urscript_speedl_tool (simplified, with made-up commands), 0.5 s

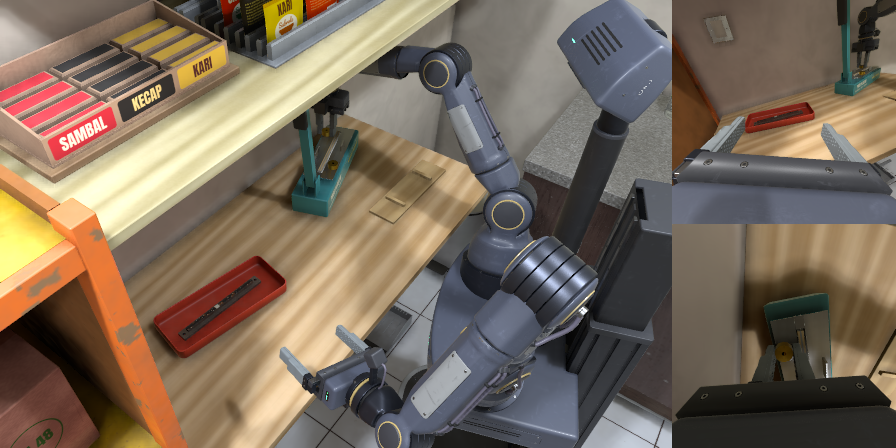R -23 908 1287, 0 100 0, 93 0 -37, 24. L -33 845 567, -62 13 78, 78 27 57, 110. Base. Camera 998, 0 70 71, 100 0 0

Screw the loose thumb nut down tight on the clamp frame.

right: speedl(in_tool([0.000, 0.000, 0.000, 0.00, 0.01, 1.40]), a=5)
right: rq_move(169)
left: speedl(in_tool([0.000, 0.000, 0.000, 0.00, 0.00, 0.00]), a=5)
left: rq_move(0)
set_base([0.000, 0.000, 0.000])
